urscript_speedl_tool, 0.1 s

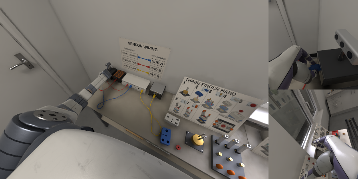R 470 134 122, 42 50 76, 84 9 -53, 96, tips 15 -12 123, 21 106 124, 4 106 125, -13 107 122, -28 104 102. L -290 639 703, 18 83 53, 95 0 -32, 4, tips 13 -35 123, 15 -62 125, 7 -46 62, -10 -44 56, -22 -42 51. Base. Head 25 50. Camera 686, 0 77 64, 100 0 0

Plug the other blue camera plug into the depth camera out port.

speedl(in_tool([0.000, 0.000, 0.000, 0.00, 0.00, 0.00]), a=5) # right
rq_move(0) # right
set_thumb([0.000, 0.000, 0.000]) # right
set_index([0.000, 0.000, 0.000]) # right
set_middle([0.000, 0.000, 0.000]) # right
set_ring([0.000, 0.000, 0.000]) # right
set_little([0.000, 0.000, 0.000]) # right
speedl(in_tool([0.000, 0.000, 0.000, 0.00, 0.00, 0.00]), a=5) # left
rq_move(255) # left
set_thumb([-0.056, 0.191, 0.101]) # left
set_index([-0.040, -0.200, 0.130]) # left
set_middle([0.000, 0.000, 0.000]) # left
set_ring([0.000, 0.000, 0.000]) # left
set_little([0.000, 0.000, 0.000]) # left
set_base([0.000, 0.000, 0.00])
set_head([0.00, 0.00])
